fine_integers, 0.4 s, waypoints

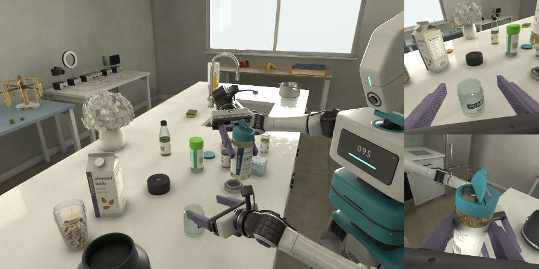R 487 -116 295, 7 90 -43, 100 -8 0, 62. L 612 -101 132, 32 -88 -34, -94 -34 0, 106. Base. Camera 818 550 686, -26 -87 -41, -96 30 -1
48706,-11585,29476,-15996,-14781,-10118,6248,61240,-10118,13214,17522,-12243,12322,10610,0,0,0

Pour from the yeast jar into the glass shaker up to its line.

48690,-11583,29516,-15987,-14777,-10124,5277,61367,-10391,12674,17724,-12150,12344,10610,-20,-6,-3
